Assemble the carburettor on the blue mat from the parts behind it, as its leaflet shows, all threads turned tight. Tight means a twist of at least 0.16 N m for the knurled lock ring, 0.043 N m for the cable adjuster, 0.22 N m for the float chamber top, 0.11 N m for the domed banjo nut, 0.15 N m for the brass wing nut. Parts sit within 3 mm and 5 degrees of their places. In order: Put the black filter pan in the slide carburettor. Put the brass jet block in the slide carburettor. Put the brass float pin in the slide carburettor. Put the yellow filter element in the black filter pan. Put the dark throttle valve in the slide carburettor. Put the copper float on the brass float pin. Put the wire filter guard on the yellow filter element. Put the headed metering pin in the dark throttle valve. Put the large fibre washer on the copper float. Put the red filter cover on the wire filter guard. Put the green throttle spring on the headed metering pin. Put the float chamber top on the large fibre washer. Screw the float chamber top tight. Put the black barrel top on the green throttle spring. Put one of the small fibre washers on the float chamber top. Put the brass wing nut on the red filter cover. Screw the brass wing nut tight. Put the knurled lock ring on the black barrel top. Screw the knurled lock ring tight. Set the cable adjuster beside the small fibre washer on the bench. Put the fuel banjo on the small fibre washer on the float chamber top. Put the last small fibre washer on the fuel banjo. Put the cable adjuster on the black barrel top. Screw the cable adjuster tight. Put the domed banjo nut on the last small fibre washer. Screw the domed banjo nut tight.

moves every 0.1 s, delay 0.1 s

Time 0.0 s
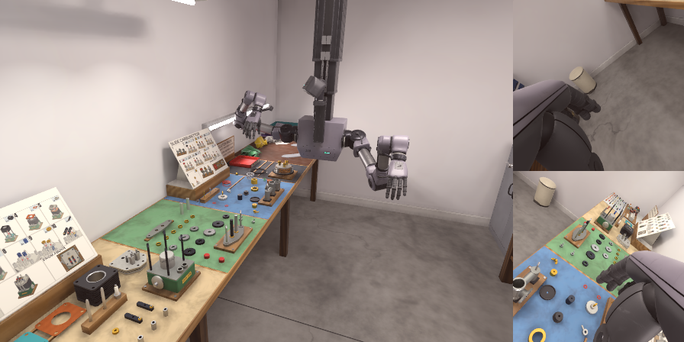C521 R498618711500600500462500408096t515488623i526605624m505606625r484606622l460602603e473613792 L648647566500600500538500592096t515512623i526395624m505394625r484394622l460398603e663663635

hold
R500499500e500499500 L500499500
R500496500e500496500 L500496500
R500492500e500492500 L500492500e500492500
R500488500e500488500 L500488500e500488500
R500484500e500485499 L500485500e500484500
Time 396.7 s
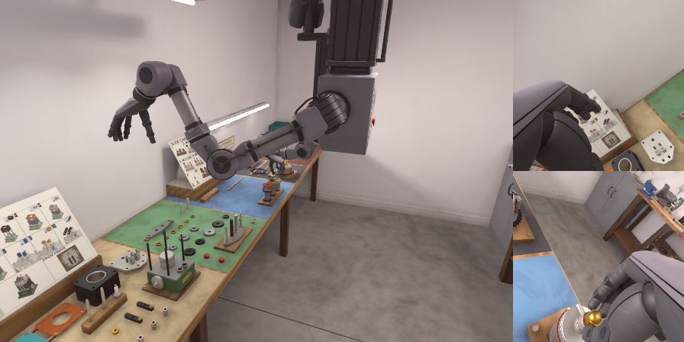C521 R530673693500600500594500534022t515527624i522564626m505563625r488542557l472540552e565619627 L404567491500600500592500462096t515512623i526395624m505394625r484394622l460398603e473583476

R500500500500448500500t500501500i500502500m500504501r500498507l501498506
R500500500501448500500i500499500m500500501r500499505
R500500500501448500500r500500504l500500503
R500500500500447501500
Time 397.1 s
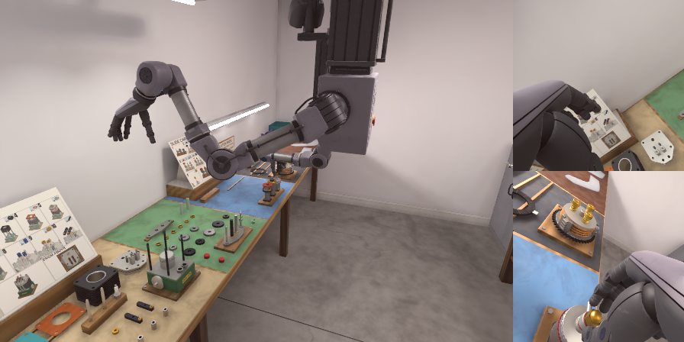C521 R530673693501600500543500590024t515527624i522566625m505567626r489540565l473538558e585626621 L404567491500600500592500462096t515512623i526395624m505394625r484394622l460398603e473583476

R500499500500449501500l500500501
R500499500500448501500
R500500500500448501500
R500500500500449501500
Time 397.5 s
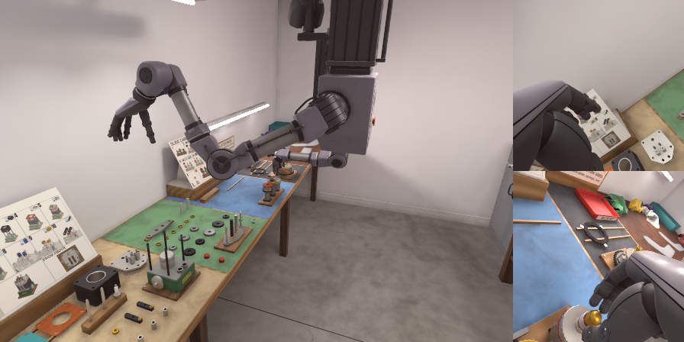C521 R530672693501600500469500595024t515527624i522566625m505566626r489540566l473538559e608623626 L404567491500600500592500462096t515512623i526395624m505394625r484394622l460398603e473583476

R500500499499448501500
R500499500499448501500
R500499501499448501500
R501500501499452501500
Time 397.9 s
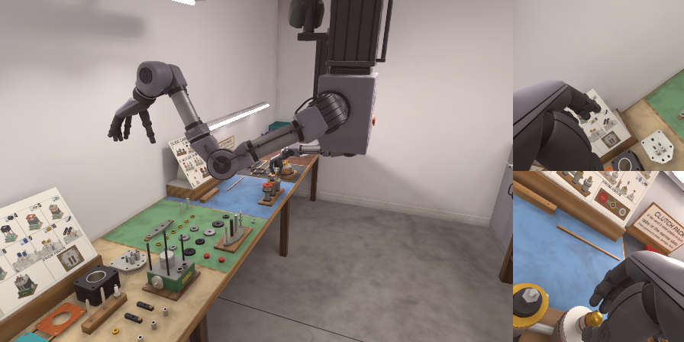C521 R530673692501600501411501545024t515527624i522566625m505566626r489540566l473538559e620611640 L404567491500600500592500462096t515512623i526395624m505394625r484394622l460398603e473583476

R501499501499455501500
R500499501499454500500
R500499501499453500500
R500498500498451500500
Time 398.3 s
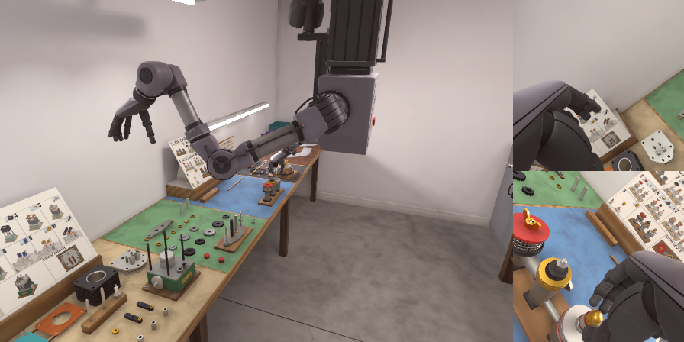C521 R530673692501600502402501479024t515527624i522566625m505566626r489540566l473538559e614604650 L404567491500600500592500462096t515512623i526395624m505394625r484394622l460398603e473584476

R500498500498449500500
R499499500498449500500
R499499499499448500500
R499499499499447499500
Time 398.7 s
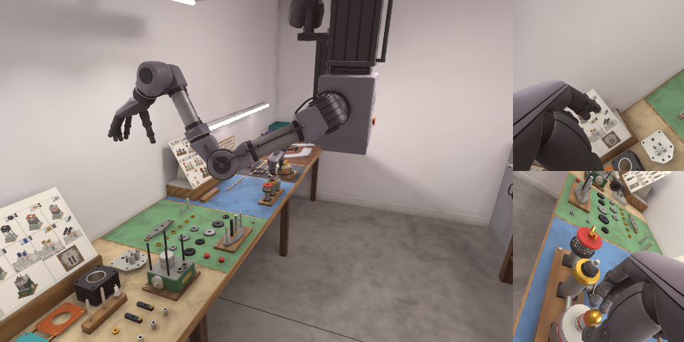C521 R531673693499600502443501418024t515527624i522566625m505566626r489540566l473538559e589605652 L404567491500600500592500462096t515512623i526395624m505394625r484394622l460398603e473584476

R500499499499447499500
R499498498499460498500t500504500i500497500m500496500
R499497497499481498500t500505500i500496500m500494500
R501498498499497498500t500505500i500496500m500494500
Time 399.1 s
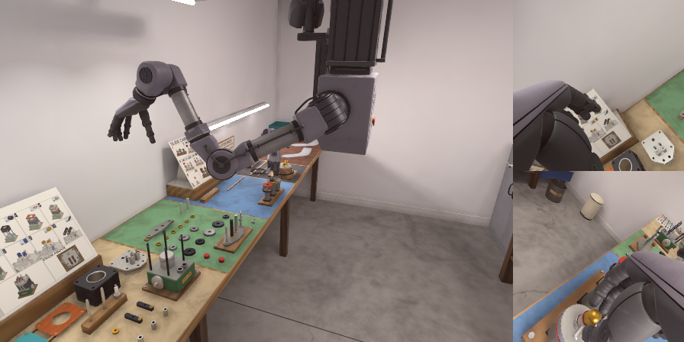C521 R530672692499600500494500400019t515530625i522564625m505563626r489540566l473538559e565599651 L404567491500600500592500462096t515512623i526395624m505394625r484394622l460398603e473584476

R501499499499503499500t501500500i500495500m500494500
R499500499500504499500i500495500m500494499
R500500499500504499500t500500499i500495500m500494499
R501500500500504500500t500503500i500499500m500499500
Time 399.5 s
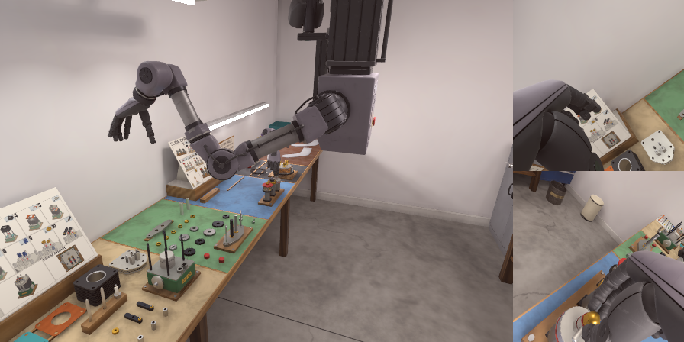C521 R530672692500600500490500401014t515529625i521559626m505556625r489540566l473538559e566599651 L404567491500600500592500462096t515512623i526395624m505394625r484394622l460398603e473583476

R501500501500504500500t500510498i500499499m500498499l500500499
R500500501500514500500t501515496i500496498m500496497r500500497l500500497
R500501501500532500500t502514496i500494498m500494497
R501501500500544500500r500500497
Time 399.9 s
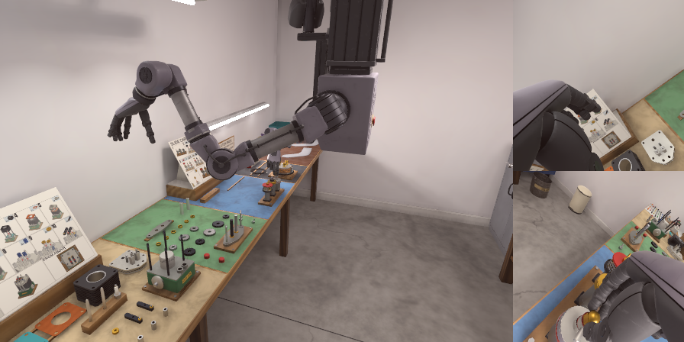C521 R530673692501600501466501406010t514533624i522560625m505556625r489540563l473538557e576603652 L404567491500600500592500462096t515512623i526395624m505394625r484394622l460398603e473583476

R500500499500548501500t503512496i499492497r500500497l500500498
R500500499500550501500t503513496m500494497l500500498
R500500499499550501500m500495498r500500497l500500498
R500500499499549501500r500501497l500501498
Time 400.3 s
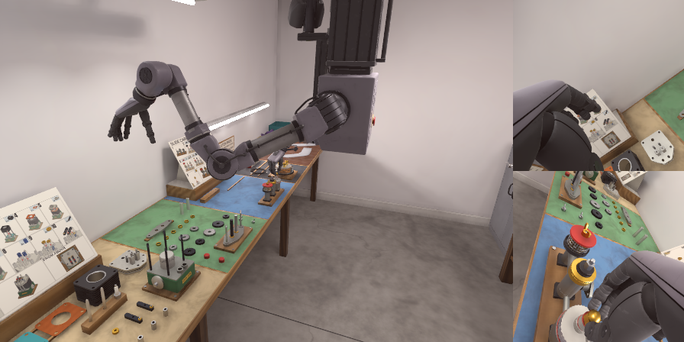C521 R530673693501600500412502452010t514533624i522559625m505555625r489540560l473538555e605605651 L404567491500600500592500462096t515512623i526395624m505394625r484394622l460398603e473583476

R500500499500548501500
R500500499501547501500t504513496r500501498l500501498
R500500498500547501500
R499500498500548501500r500501498l500501498
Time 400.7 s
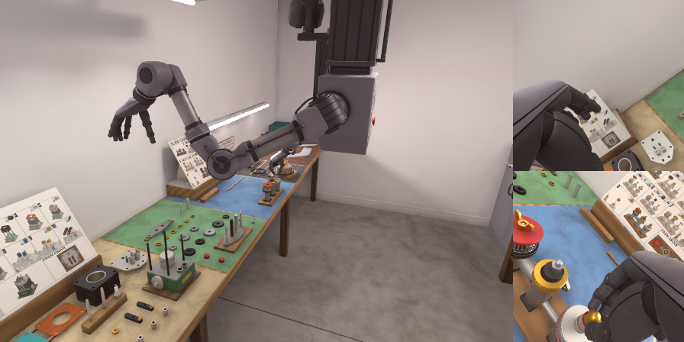C521 R530673693501600499402501520010t514533624i522559625m505556625r488541557l473539552e620606645 L404567491500600500592500462096t515512623i526395624m505394625r484394622l460398603e473583476

R499500499501548501500
R499500499501550501500
R499500499501549500500
R498500499501550500500
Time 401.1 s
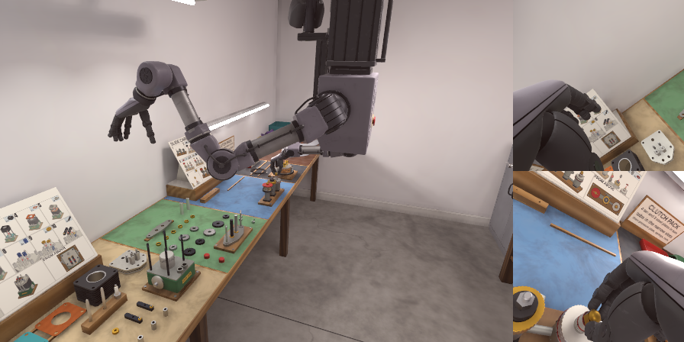C521 R531673693500600499439501579010t514533624i522560625m505556625r488542556l472540551e616618632 L404567491500600500592500462096t515512623i526395624m505394625r484394622l460398603e473584476

R498500500501550500500
R499500499501542500500t505513496r500501500l500501500
R498499499501523499500
R498499500500507499500
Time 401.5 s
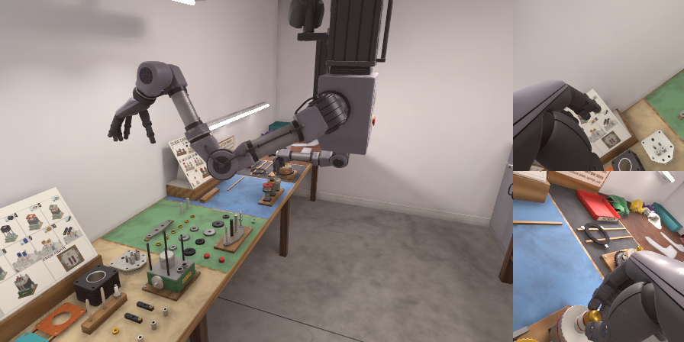C521 R531673693500600500491500600009t513533624i522559625m505556625r488543556l472540551e603625623 L404567491500600500592500462096t515512623i526395624m505394625r484394622l460398603e473584476

hold
hold
Rt507516495i499490497m500493496
Rt508525490i499486495m500488494
R497500500t508528488i499484494m500487493
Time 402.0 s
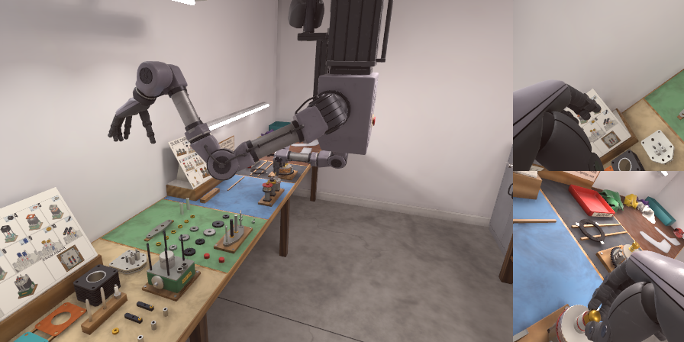C521 R531673693500600500492500600009t514533624i522559625m505556625r488543556l472540551e602625623 L404567491500600500592500462096t515512623i526395624m505394625r484394622l460398603e473583476

Rt508529487i499483493m500487493
R496499499
R496499499500502500500
R496499500500508501500
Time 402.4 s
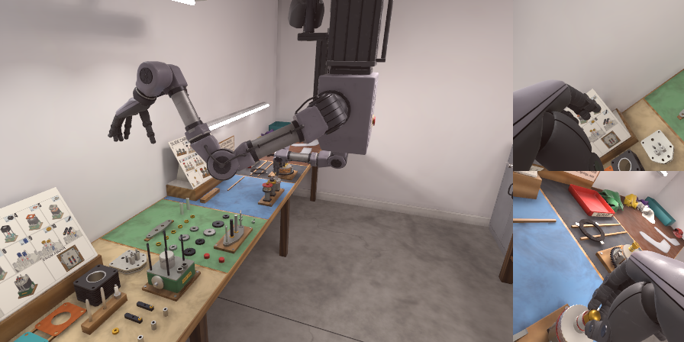C521 R531673693501600500493500600008t514534624i521559625m505555625r488543556l472540551e601626623 L404567491500600500592500462096t515512623i526395624m505394625r484394622l460398603e473584476

R496499500500514501500
R496499500500517500500
R496500500500518500500
R496499500500518500500
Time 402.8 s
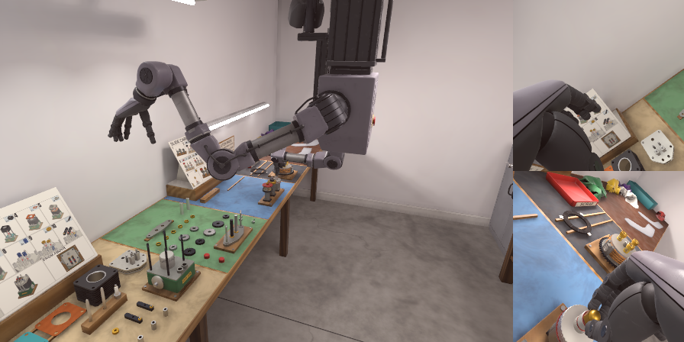C521 R531673693500600500515500599008t514534624i521558625m505555625r488543556l472540551e595627621 L404567491500600500592500462096t515512623i526395624m505394625r484394622l460398603e473584476

R496499501500518500500
R497500501500518500500
R497499501500518501500
R497499501500518501500t511529487
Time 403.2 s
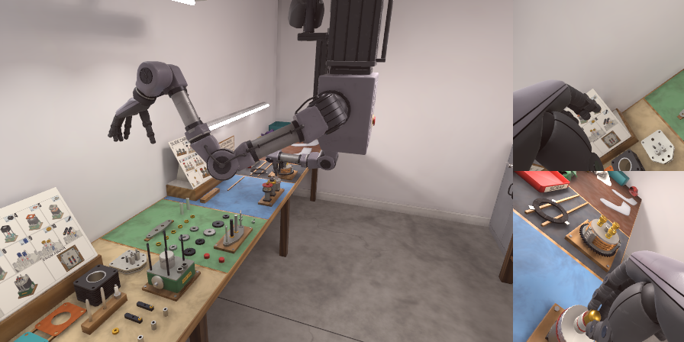C521 R531673693500600500540500592008t512534624i521558625m505555625r488543556l472540551e587627621 L404567491500600500592500462096t515512623i526395624m505394625r484394622l460398603e473584476

R497499501500518500500
R497499501500518500500
R497499501500518500500
R497499501500518500500
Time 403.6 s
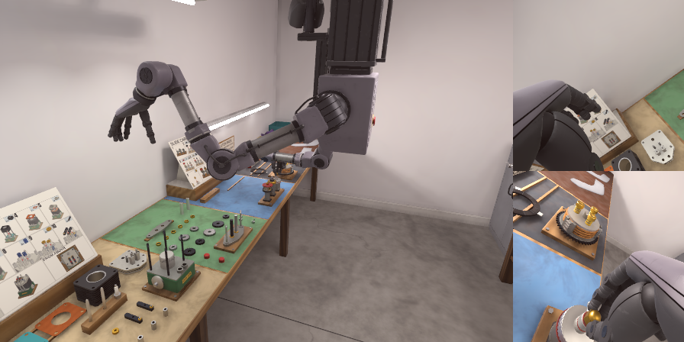C521 R531673693500600500562500578008t512534624i521558625m505555625r488543556l472540551e580625622 L404567491500600500592500462096t515512623i526395624m505394625r484394622l460398603e473584476

R498499502500519500500
R498499502500519500500
R498499502500517500500t513530487m500486493
R498499502500511500500
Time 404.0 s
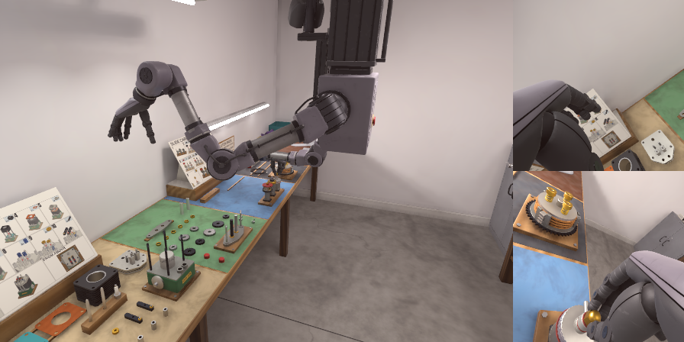C521 R531673693500600500580500560008t511534624i521557625m505556625r488543556l472540551e573623624 L404567491500600500592500462096t515512623i526395624m505394625r484394622l460398603e473584476

hold
Rt515530487
hold
Rt512523491i499488495m500489495
Rt504508498i500496499m500496499
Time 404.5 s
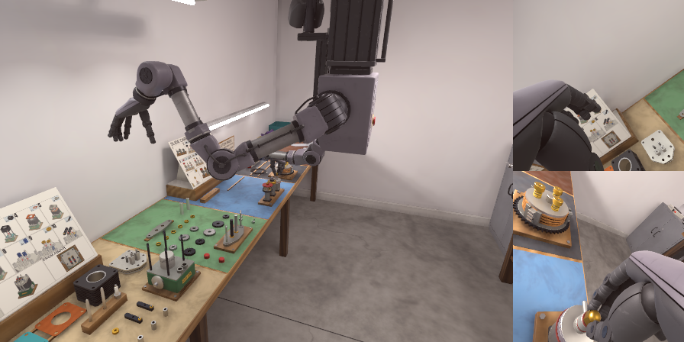C521 R531673693500600500582500557008t512533624i521557625m505556625r488543556l472540551e572622624 L404567491500600500592500462096t515512623i526395624m505394625r484394622l460398603e473584476

Rt499500500i500501500m500501500
Rt500499500
R498500501i500501500
Rt501500500i500501500m500501500
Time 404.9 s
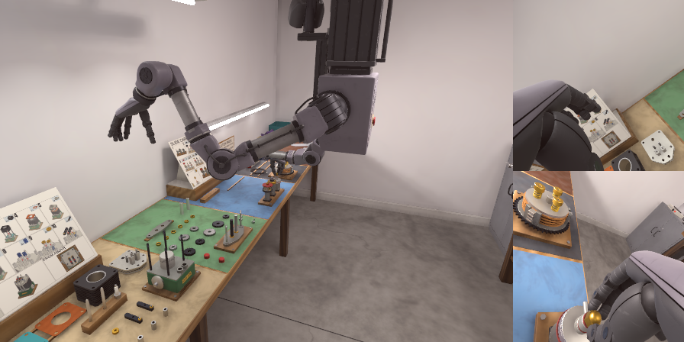C521 R530673693500600500582500557013t510531624i522559625m505558625r488543556l472540551e571622625 L404567491500600500592500462096t515512623i526395624m505394625r484394622l460398603e473584476

Rt501498500i500503500m500502500
Rt501497499i500503499m500503499
Ri500502500
Rt500499500i500500501m500502499
R500498500i500499500m500501500
